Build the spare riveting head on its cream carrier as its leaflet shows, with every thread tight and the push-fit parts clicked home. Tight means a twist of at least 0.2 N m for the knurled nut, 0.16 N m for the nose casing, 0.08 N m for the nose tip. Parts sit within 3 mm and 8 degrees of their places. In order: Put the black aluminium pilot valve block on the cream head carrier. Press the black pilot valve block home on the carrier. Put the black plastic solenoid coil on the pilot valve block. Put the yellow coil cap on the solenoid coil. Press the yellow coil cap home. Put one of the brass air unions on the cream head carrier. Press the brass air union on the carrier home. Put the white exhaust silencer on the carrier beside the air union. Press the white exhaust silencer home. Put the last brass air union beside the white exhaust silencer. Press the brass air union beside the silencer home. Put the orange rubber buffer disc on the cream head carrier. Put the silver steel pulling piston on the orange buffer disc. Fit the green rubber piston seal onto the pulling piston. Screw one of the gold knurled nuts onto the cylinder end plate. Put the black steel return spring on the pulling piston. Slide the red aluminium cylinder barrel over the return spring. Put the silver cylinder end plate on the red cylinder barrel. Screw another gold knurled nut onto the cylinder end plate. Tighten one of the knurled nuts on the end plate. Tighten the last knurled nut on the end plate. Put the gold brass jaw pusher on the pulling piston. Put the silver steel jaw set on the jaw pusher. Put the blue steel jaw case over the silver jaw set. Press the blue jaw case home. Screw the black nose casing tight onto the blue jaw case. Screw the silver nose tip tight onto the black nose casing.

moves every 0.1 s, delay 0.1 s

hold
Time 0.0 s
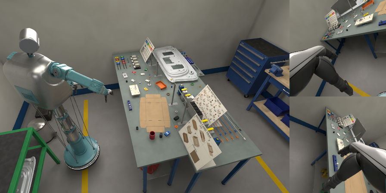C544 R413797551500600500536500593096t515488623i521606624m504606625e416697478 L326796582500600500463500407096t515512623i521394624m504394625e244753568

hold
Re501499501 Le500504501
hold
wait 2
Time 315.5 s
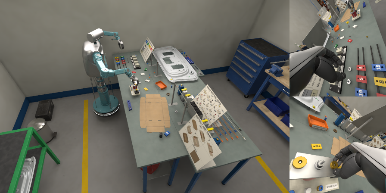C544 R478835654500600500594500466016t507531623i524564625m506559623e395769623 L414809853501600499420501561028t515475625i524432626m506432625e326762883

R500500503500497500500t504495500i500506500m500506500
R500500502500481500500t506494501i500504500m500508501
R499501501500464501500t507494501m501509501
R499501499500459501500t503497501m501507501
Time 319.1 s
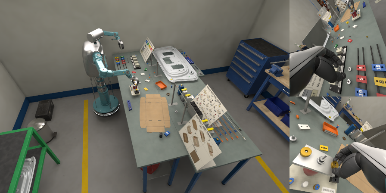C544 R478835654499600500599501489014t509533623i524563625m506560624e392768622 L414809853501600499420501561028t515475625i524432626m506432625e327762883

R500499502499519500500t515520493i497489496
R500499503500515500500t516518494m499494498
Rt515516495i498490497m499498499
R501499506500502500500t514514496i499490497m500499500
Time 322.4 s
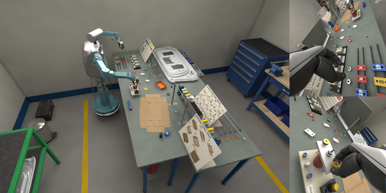C544 R478835654499600500566501575016t516532624i523562625m506563625e396769624 L414809853501600499420501561028t515475625i524432626m506432625e326762883

R501500501500505500500
R501500501500512500500
R501500500500517499500i499489496
R501500500500519499500
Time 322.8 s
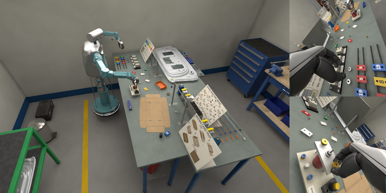C544 R478835655499600500576501565016t514532624i523561625m506563625e394768623 L414809853501600499420501561028t515475625i524432626m506432625e326762883

R501500500500519500500t505526490i499491497m500488495
R501500500500519500500
R502499500500514500500t507523491i498492497m500489495
hold
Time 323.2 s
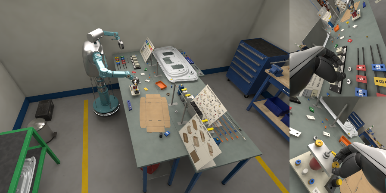C544 R477835655499600500589501545015t511532624i524561624m506563625e391767622 L414809853501600499420501561028t515475625i524432626m506432625e326762883

R502499500500502499500t509522492i498493497m500490495
hold
Rt510523491m500489495
R502499500500503500500t510526490i497491497m499488495
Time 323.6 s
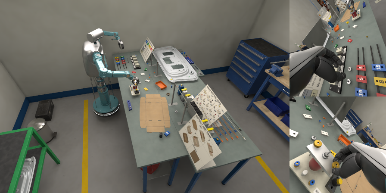C544 R477835655499600500590501544015t511532624i524561624m506564624e391767622 L414809853501600499420501561028t515475625i524432626m506432625e326762883

R501499500500509500500t511527489i497490497m499487494
R501499500500516500500t511528489
R502500499500519500500m500486494
R502499499500519499500t512527489
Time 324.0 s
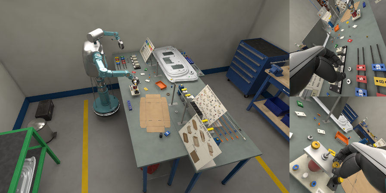C544 R477835655499600500596501527015t510532624i524560624m506564625e391767621 L414809853501600499420501561028t515475625i524432626m506432625e326762883

R502499498500512499500
Rt514525490i498493497m499487494
Rt515524491m499488495
Rt515523492i498494498
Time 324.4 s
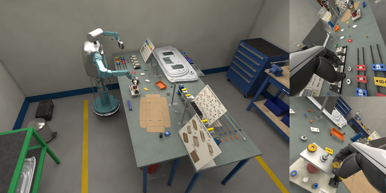C544 R477835655499600500598501518015t510532624i524560624m507564625e390766621 L414809853501600499420501561028t515475625i524432626m506432625e326762883

Rt515523492
R502499498499507500500
R502500499499514500500
R502500499500519500500
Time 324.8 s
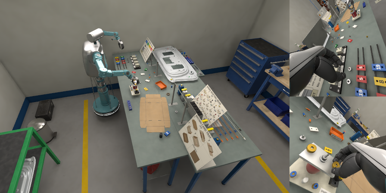C544 R477835655499600500600501510016t512532624i524560624m507564625e391767621 L414809853501600499420501561028t515475625i524432626m506432625e326762883

R502500498500520500500t514523491
R501500496499516500500t506521492i498493497m499486494
R500499495499509500500t493514494i499495498m499489496
Rt490508498
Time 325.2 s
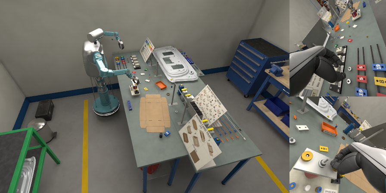C544 R479835656500600500599500490000t528549618i523557623m506561624e393768622 L415810853501600499420501561028t515475625i524432626m506432625e326762883

R497500496t490505499
Rt491503499i499495499m500492497
Rt493501500i499496499m500492497
Rt492494502i499500500m500497499
Rt490483504i501507501m500504500
Rt489476505i501511501m501508500
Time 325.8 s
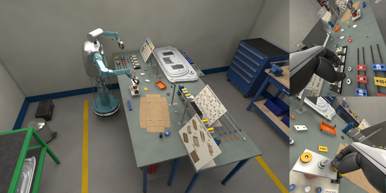C544 R479834656500600500599500489000t527548619i522559624m506561625e393768622 L415810853501600499420501561028t515475625i524432626m506432625e326762883

Rt488473506m501509501
Rt486471506m500505501
R495504493499500501500t484471504
Rt493490500
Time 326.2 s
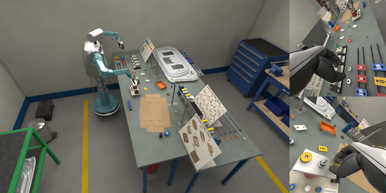C544 R478834655499600500599501488033t515522625i523569625m506570625e392767622 L414809853501600499420501561028t515475625i524432626m506432625e327762883

R500500501500496500500t501503500
R500500501500482501500t504508500
R499500500500469501500
R500500499501464500500
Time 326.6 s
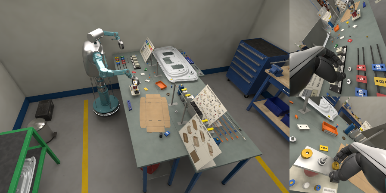C544 R478835655498600499600502505033t514521625i523569625m506570625e391767621 L414809853501600499420501561028t515475625i524432626m506432625e326762883

R500500499501464500500
R501500500500463500500
R501500500500462499500
R500500500501465499500t500504500i500498501m500496500e515503507
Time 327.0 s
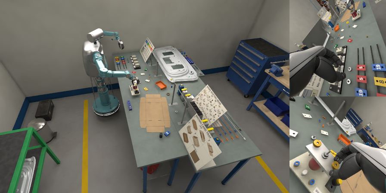C544 R478835654499600499584502555031t515523625i523569625m506570625e393768623 L414809853501600499420501561028t515475625i524432626m506432625e326762883

R500499501501478500500t500506500i500496501m500495500
R500499501500491500500t500506500i500495500m500495500
Rt500506500i500493500m500495500
Rt501507498i500496499m500497499
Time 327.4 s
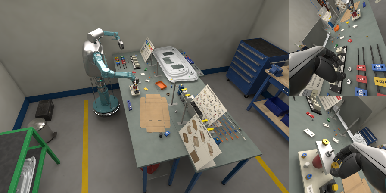C544 R478835654499600500566501575022t515528625i523565626m506565625e396768624 L414809853501600499420501561028t515475625i524432626m506432625e327762883

Rt502518494i499492497m500493497
Rt503527489i498488495m500489494
hold
Rt502526490i498488496m499489495
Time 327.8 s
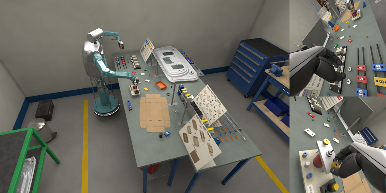C544 R478835654499600500566501575016t516531624i523562625m506563624e396768624 L414809853501600499420501561028t515475625i524432626m506432625e326762883

R501499501
R501499501500502500500t502526489
R501499501500509500500m500489495
R501499501500515499500
R501499500500519499500
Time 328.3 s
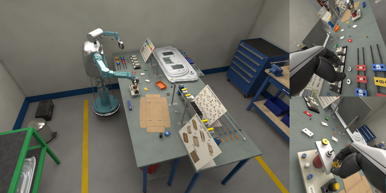C544 R477835655499600500574501567016t516532624i523561625m506563624e394768623 L414809853501600499420501561028t515475625i524432626m506432625e326762883

R501499500500520500500
R502499499500520500500
R502499499500518499500
R502499499500511499500t505525490m499486494
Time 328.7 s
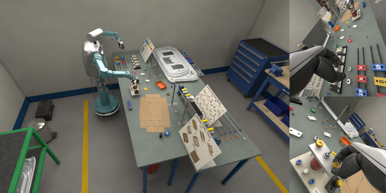C544 R477835655499600500589501545015t512532623i523560624m506564625e391766622 L414809853501600499420501561028t515475625i524432626m506432625e326762883

hold
hold
R502499498499502500500t508526490i499492497
R502499498499507500500
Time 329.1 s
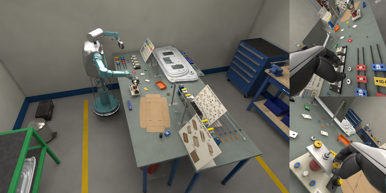C544 R477835655499600500591501541015t511532623i523559624m506564625e391766622 L414809853501600499420501561028t515475625i524432626m506432625e326762883

R502499498500511500500
R502499498500514499500
R502499499500514499500t509525490
hold
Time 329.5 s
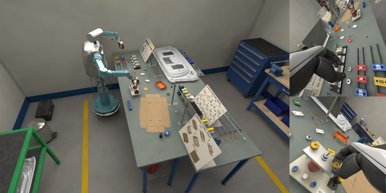C544 R477835655499600500597500525014t511532623i524559624m505563625e391766621 L414809853501600499420501561028t515475625i524432626m506432625e326762883

R502499498500504500500
Rt511524491m500487495
hold
hold
R502499499499506500500
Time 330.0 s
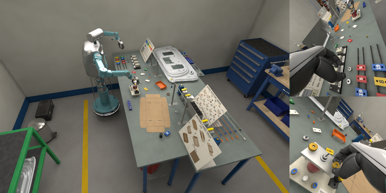C544 R477835655499600500597501523014t511532623i525559624m505563625e391766621 L414809853501600499420501561028t515475625i524432626m506432625e326762883

R502499499499512500500t511523492i497492497m501488495
R502499498500515500500t512523492
R502499498500514499500m500488494
R501499498499509499500t513523492i497493497
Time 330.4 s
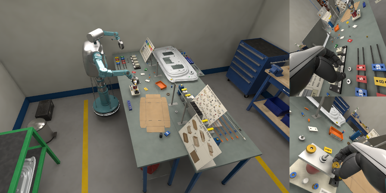C544 R478835655499600500600501508015t511531624i524559624m507564625e391766621 L414809853501600499420501561028t515475625i524432626m506432625e326762883

hold
R502499498500502500500
hold
Rt514525490i498492497m499487494
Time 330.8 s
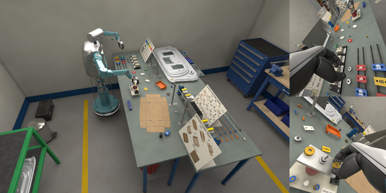C544 R478835655499600500600501504016t512531624i524559624m506564625e391767622 L414809853501600499420501561028t515475625i524432626m506432625e326762883

R501499497499504500500
R501499496499509500500t501524491i498490497m500483493
R500499495499512500500t492515494m501487495
R498499495499513500500i499491497
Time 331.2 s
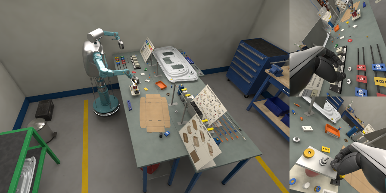C544 R479835656500600500600500496000t527549618i522557624m506560624e392767622 L415810853501600499420501561028t515475625i524432626m506432625e326762883

R497500495499511500500t491506498i500492497m500490496
Rt491500500i500494498m499492497
Rt490496502i500496499m499494498
R496501495t489494503i500498500m500496499
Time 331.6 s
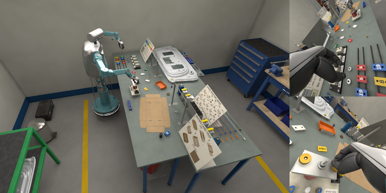C544 R479834656500600500599500485000t527548619i523557624m506560625e393767622 L415810853501600499420501561028t515475625i524432626m506432625e326762883

Rt489492504i500499500m500497499
Rt491491504
Rt491487504i500502500m500500499
Rt490480505i500508501m500506500
Rt489476505i501512501m500509500
R495502495t488475504i500510500m500509500
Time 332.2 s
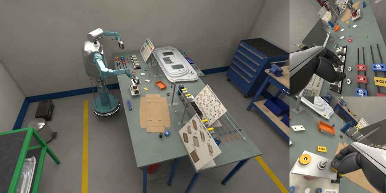C544 R479834656501600500599499485004t526545620i524563625m506564625e393767622 L415810853501600499420501561028t515475625i524432626m506432625e326762883

R495500494t486473504m500505500
R498494497500499501500t488481501
R499489504500494500500t497496500
R498488510500488500500t502504500
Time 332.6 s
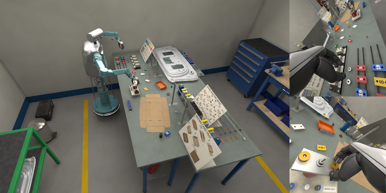C544 R478832655499600500599501486039t512516624i524571625m506571625e392766622 L414809853501600499420501561028t515475625i524432626m506432625e327762883

R496490515500481500500t503506500
R495492519500475500500t502504500
R495496523500470500500t501502500
R494498525501468500500
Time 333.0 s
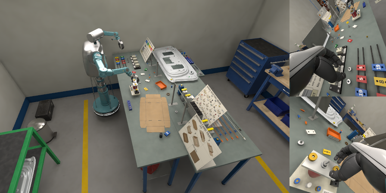C544 R476829662500600499599500516034t514522624i524571625m506571625e391766621 L414809853501600499420501561028t515475625i524432626m506432625e326762883

R494500526501467501500
R494501525500468500500
R495505522500471500500
R495508517500476500500
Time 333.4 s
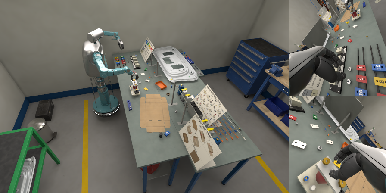C544 R474829672500600500581500559033t515523624i524571625m506571625e394767623 L414809853501600499420501561028t515475625i524432626m506432625e326762883

R497511512500484500500
R498512507500490500500
R499510503
R499508501
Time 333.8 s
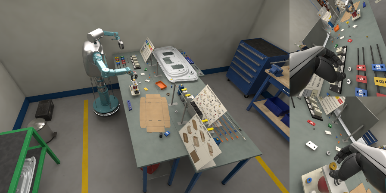C544 R472833677500600500567501575033t515523624i524571625m506571625e397769624 L414809853501600499420501561028t515475625i524432626m506432625e326762883

hold
hold
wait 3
R500500499
hold
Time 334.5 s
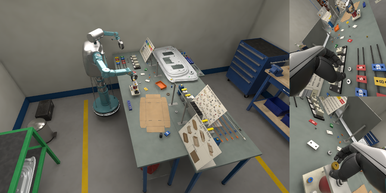C544 R472835677499600500567501575033t515523624i524571625m506571625e397769624 L414809853501600499420501561028t515475625i524432626m506432625e326762883

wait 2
Rt500505500i500495500m500495500
R500500500500499500500t500510500i500490500m500490500
Rt501506499i500498500m500497499
R500500500500500500500t501500500i500499500m500499500
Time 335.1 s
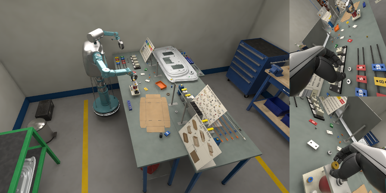C544 R472835677500600500566501575021t515529624i524565625m506564625e397769625 L414809853501600499420501561028t515475625i524432626m506432625e326762883

Rt501505499i499496499m500497499
Rt501517495i499490497m500491497
Rt502527490i498486496m499487495
Rt503527489i498486495m499487494
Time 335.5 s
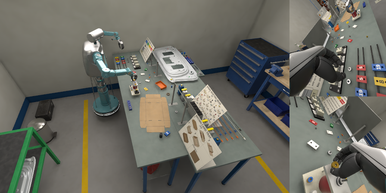C544 R472835677499600500566501575016t515531623i524563625m506562624e397769624 L414809853501600499420501561028t515475625i524432626m506432625e326762883

Rm499488495
R501499500500501500500m500488495
R501499500500508500500
R501500500500515500500
R500500500500519500500
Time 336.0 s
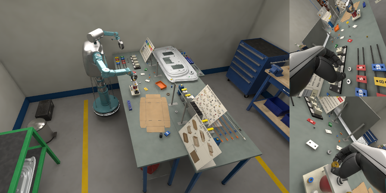C544 R472835677499600500574501567016t514532623i524563625m506562624e396769624 L414809853501600499420501561028t515475625i524432626m506432625e326762883

R500500500500520500500
R501500500500520500500
R501500500500518500500t508526490m499487495
R501499500500512500500
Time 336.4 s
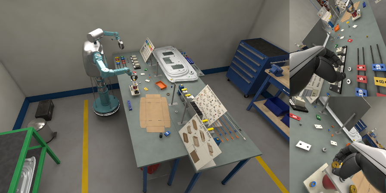C544 R472835677499600500589501545015t510532623i524562624m506562625e395769623 L414809853501600499420501561028t515475625i524432626m506432625e326762883

hold
Rt511526490m499487494
hold
hold
R500500500500506500500t512526490i497488496
